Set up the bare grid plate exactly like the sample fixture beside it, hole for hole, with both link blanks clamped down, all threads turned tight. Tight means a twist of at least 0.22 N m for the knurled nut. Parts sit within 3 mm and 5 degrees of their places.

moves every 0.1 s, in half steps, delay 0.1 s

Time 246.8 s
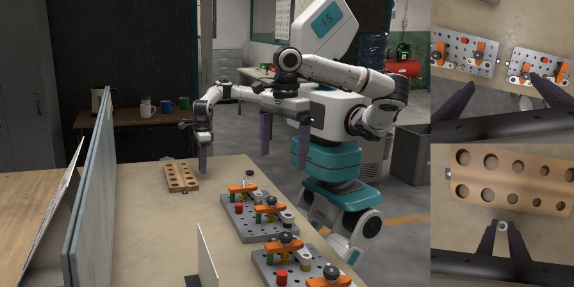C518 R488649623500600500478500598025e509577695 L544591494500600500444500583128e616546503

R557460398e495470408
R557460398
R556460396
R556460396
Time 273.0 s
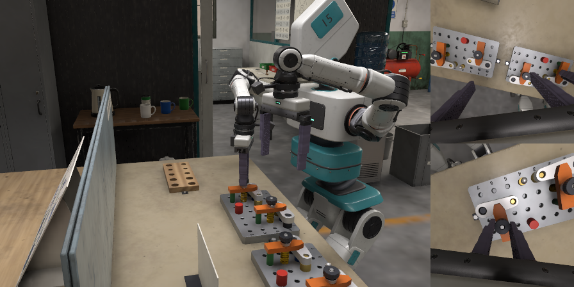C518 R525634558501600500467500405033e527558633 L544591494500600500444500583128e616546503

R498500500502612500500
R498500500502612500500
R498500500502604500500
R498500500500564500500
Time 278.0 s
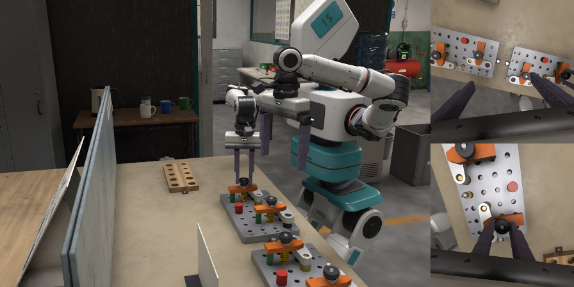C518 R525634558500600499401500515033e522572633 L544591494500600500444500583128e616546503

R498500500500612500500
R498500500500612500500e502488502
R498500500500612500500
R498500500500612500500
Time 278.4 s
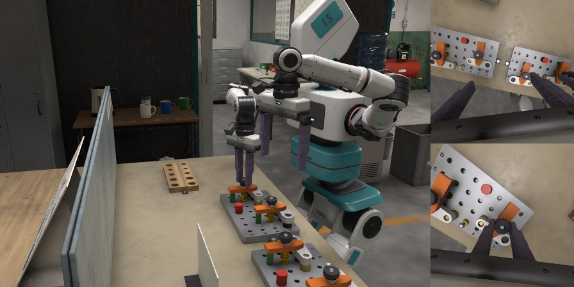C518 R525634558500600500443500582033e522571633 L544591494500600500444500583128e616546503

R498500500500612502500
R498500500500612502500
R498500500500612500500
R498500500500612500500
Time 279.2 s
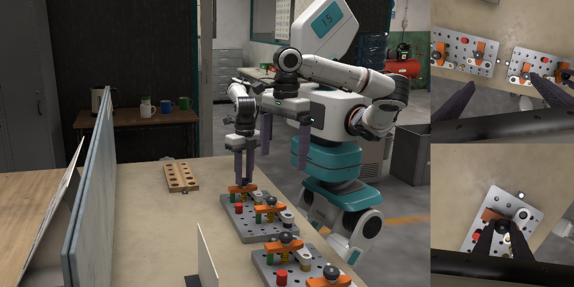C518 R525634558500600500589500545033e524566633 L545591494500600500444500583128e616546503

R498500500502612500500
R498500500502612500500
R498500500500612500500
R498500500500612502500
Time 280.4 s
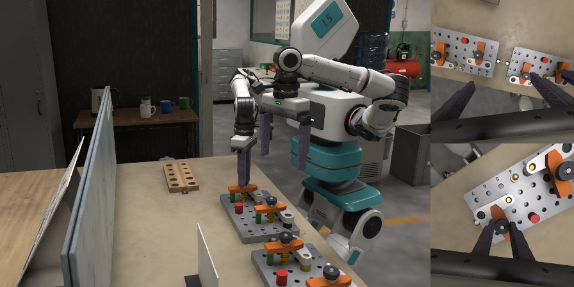C518 R525634558501600500449500414033e527557633 L544591494500600500444500583128e616546503

R498500500500612500500
R498500500502588500500
R498500500502542500500
hold
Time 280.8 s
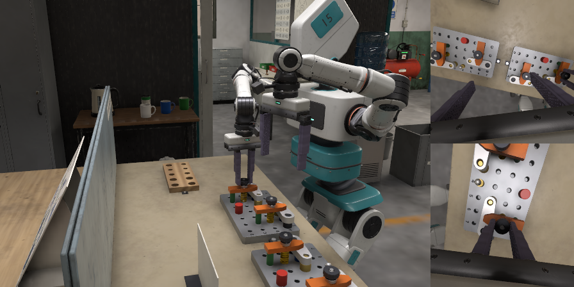C518 R525634558500600499403500475033e530553632 L544591494500600500444500583128e616546503

hold
R498500500500500500510
hold
hold
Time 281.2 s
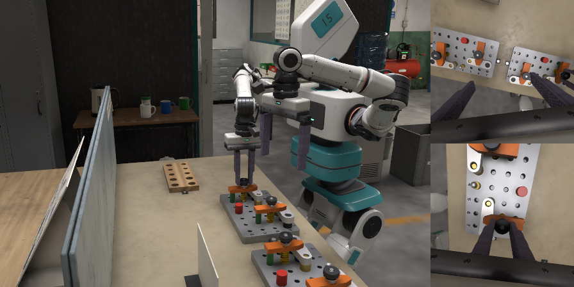C518 R525634558500600500402500480034e530553632 L544591494500600500444500583128e616546503

R500500500500498500500
R502500500500490500500
R502500500500452500500
R502502500500412500500
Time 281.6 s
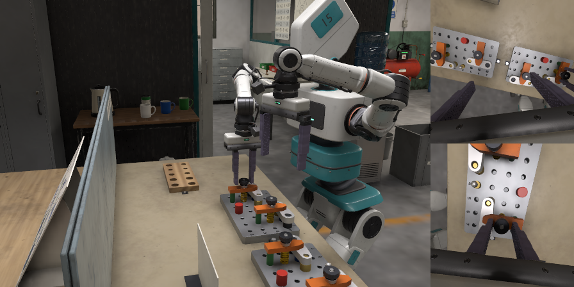C518 R524634558500600500404500472043e530553632 L544591494500600500444500583128e616546503

R500500500500396500500
R500500500500392500500
R500500500500390500500
R500502500500392500500
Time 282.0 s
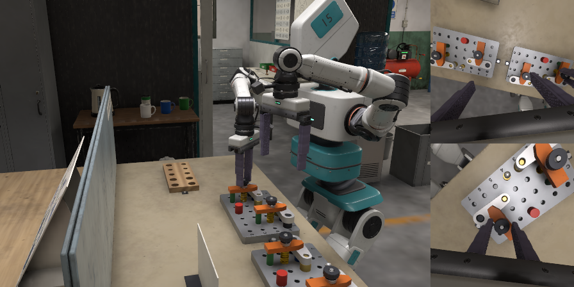C518 R525634558500600500453500412043e528557632 L544591494500600500444500583128e616546503

R500500500500392500500
R500500500500390500500
R500500500500392500500
R500500500500392500500
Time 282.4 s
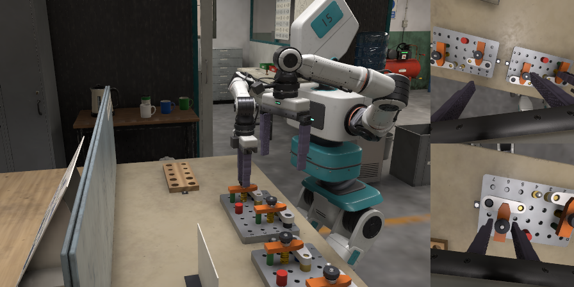C518 R524634558500600500534500406043e526561632 L544591494500600500444500583128e616546503

R500500500500392500500
R500500500500392500500
R500500500500390500500
R500500500500398500460
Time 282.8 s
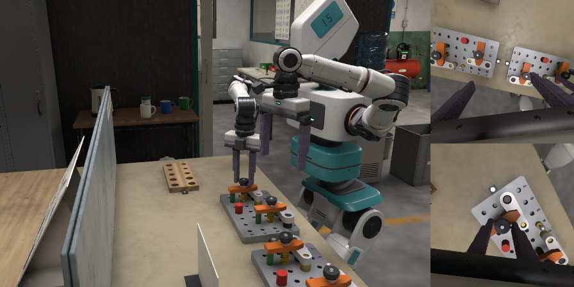C518 R524634558500600501592500461043e525564632 L544591494500600500444500583128e616546503

R500502500500438500460
R500500500500480500460
R498500500500498500466
R498500500500506500500
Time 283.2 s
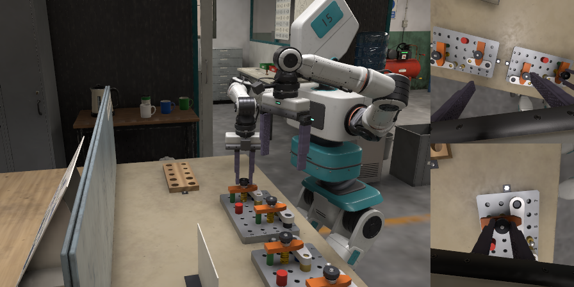C518 R525634558500600501600500499034e524566633 L544591494500600500444500583128e616546503

R498500500500538500500e504490501
R498500500500572500500
R500500500500586500500
R500500500500588500500
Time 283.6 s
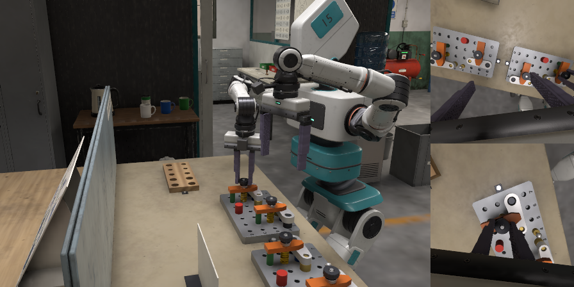C518 R525634558500600501593500463033e525564632 L544591494500600500444500583128e616546503

R500500500500588500500
R500500500500588500500
R500500500500588500500
R500500500500588500500
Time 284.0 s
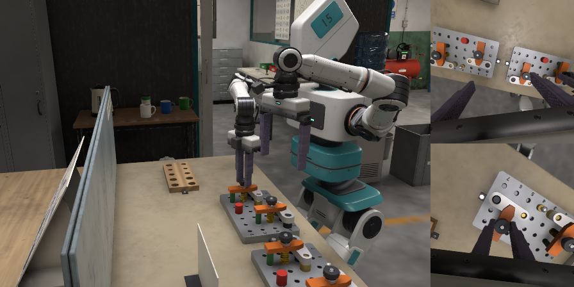C518 R524634558500600500549500413033e525562632 L544591494500600500444500583128e616546503

R500500500500580500500
R500500500500572500500
R500500500500568500500
R500500500500568500500
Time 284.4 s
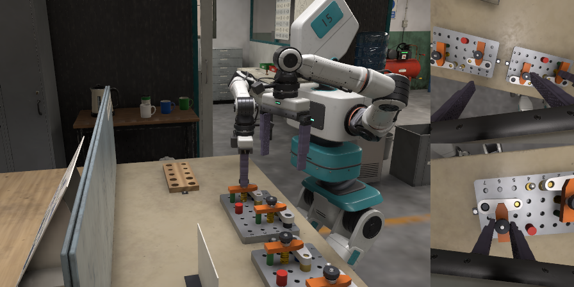C518 R524634558501600500492500400033e526560633 L544591494500600500444500583128e616546503

R500500500500570500500e511480498
R500500500500570500500
R500500498500568500500
R500500498500570500500
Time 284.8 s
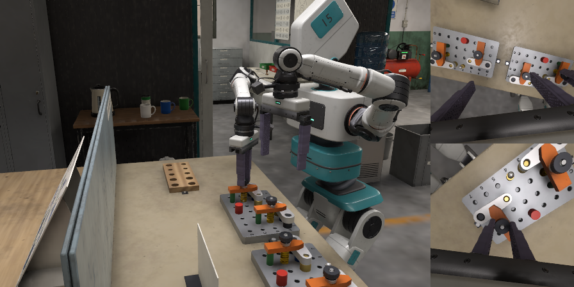C518 R524634558500600500444500417033e528557632 L544591494500600500444500583128e616546503

R498500500500570500500
R498498500500566500500
R500498498500540500500
R500498498500514500500
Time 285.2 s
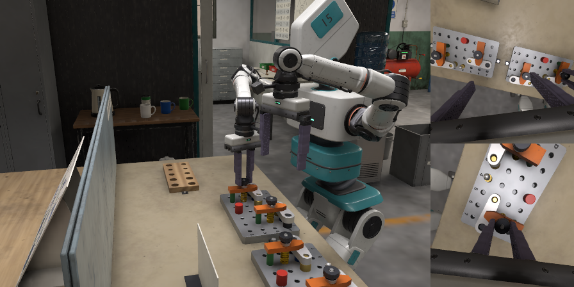C518 R525634558500600500412500452034e529554632 L544591494500600500444500583128e616546503

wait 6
R498498500500502500511
hold
hold
hold
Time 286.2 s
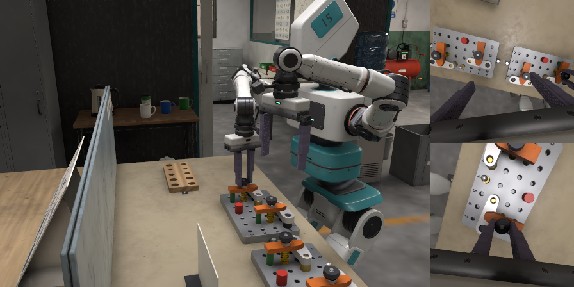C518 R525634558500600500411500455033e530554632 L544591494500600500444500583128e616546503

hold
R502500500
R502486500
R502460500
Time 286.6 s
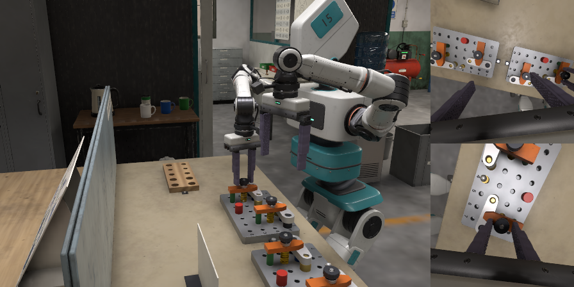C518 R524634558500600500411500455044e530554632 L544591494500600500444500583128e616546503

R508432501500500500540
R521408506500500500540
R543400509500500500540
R564406515500500500540
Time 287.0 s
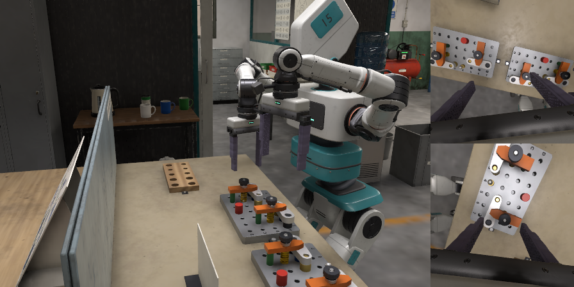C518 R528617558500600499410500455094e532548633 L544591494500600500444500583128e616546503

R566426515500500500524
R555448513
R535472508
R514490502
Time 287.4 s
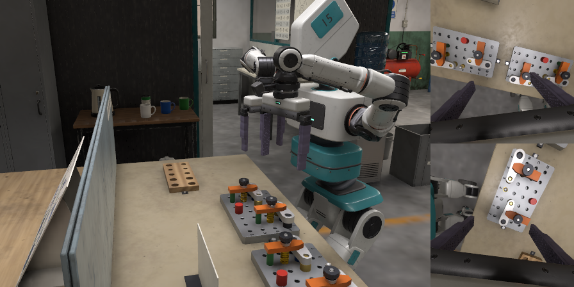C518 R541602561500600499411499455128e538538637 L544591494500600500444500583128e616546503

hold
R500500500
R500500500
hold
hold
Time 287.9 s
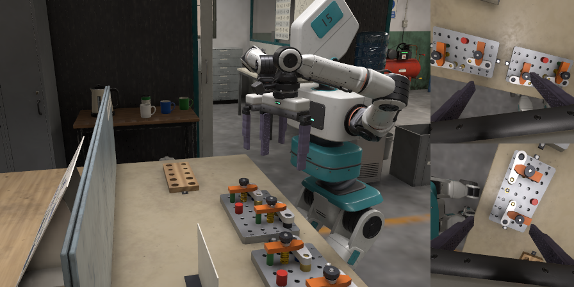C518 R542602562500600499410500455128e539537637 L544591494500600500444500583128e616546503

R500502500
hold
hold
hold
hold
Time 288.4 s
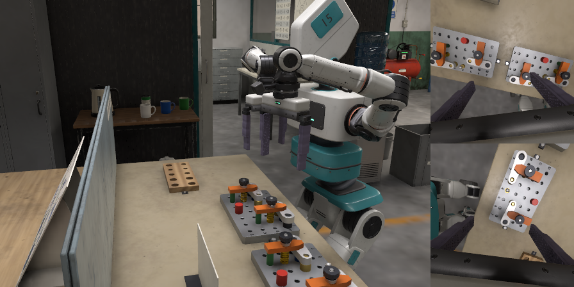C518 R542602562500600499410500455128e539537637 L544591494500600500444500583128e616546503

hold
hold
hold
hold
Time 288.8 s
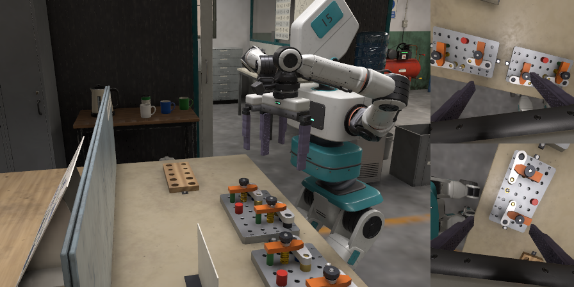C518 R542602562500600499410500455128e538537637 L544591494500600500444500583128e616546503

hold
hold
hold
hold
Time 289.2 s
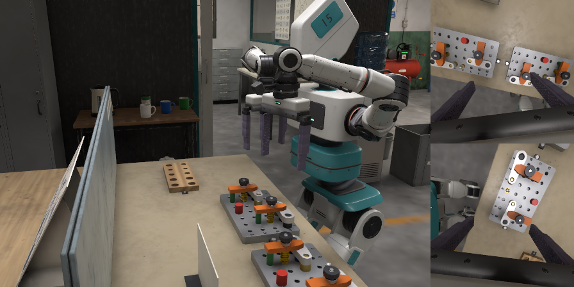C518 R542602562500600499410500455128e538537637 L544591494500600500444500583128e616546503

done
